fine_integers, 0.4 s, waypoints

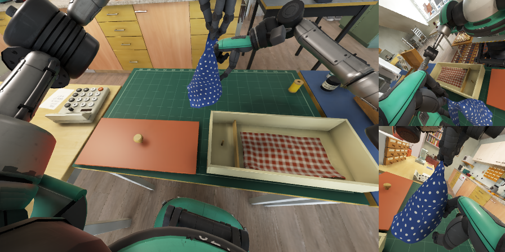R 597 67 148, -18 36 -92, 17 93 33, 42, tips 15 19 124, 24 75 125, 6 75 126, -10 40 66, -22 39 60. L 538 70 291, -5 -8 -100, 51 85 -10, 0, tips 12 -41 124, 21 -46 124, 6 -47 126, -11 -43 56, -22 -42 51. Base. Camera 187 23 421, 52 21 -83, 27 -96 -7
59656,6713,14756,-2013,-28822,-5168,4158,1518,1874,12387,2371,7538,12527,610,7526,12553,-978,4026,6608,-2154,3931,5969,53825,7020,29066,-8326,-29963,1450,0,1216,-4110,12415,2123,-4614,12423,570,-4741,12596,-1051,-4333,5561,-2221,-4199,5067,0,0,0

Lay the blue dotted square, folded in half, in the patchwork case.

59155,6792,14934,-1974,-28760,-5131,3935,1524,2058,12439,2368,7284,12528,608,7272,12555,-979,4027,6618,-2135,3932,5977,53829,7031,29076,-8330,-29965,1446,0,1799,-6750,11176,1936,-3487,11928,431,-3469,11785,-1024,-4296,5559,-2168,-4163,5090,12,5,1
